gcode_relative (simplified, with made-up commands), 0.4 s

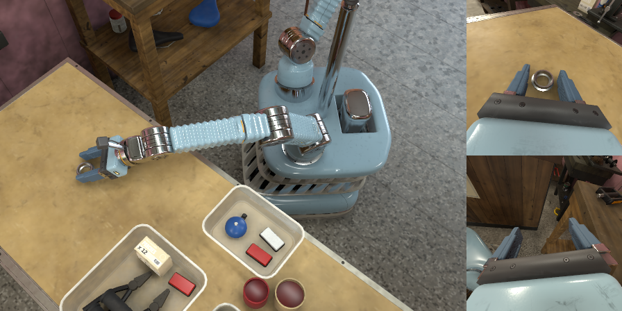R 340 -270 937, 70 56 -45, 71 -59 38, 94. L 712 445 945, 90 1 -44, 1 -100 0, 56. Camera 345 1036 1961, -2 -51 -86, -100 4 -1

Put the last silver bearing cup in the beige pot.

T2 G91 G1 X0.8 Y0.7 Z-6.5
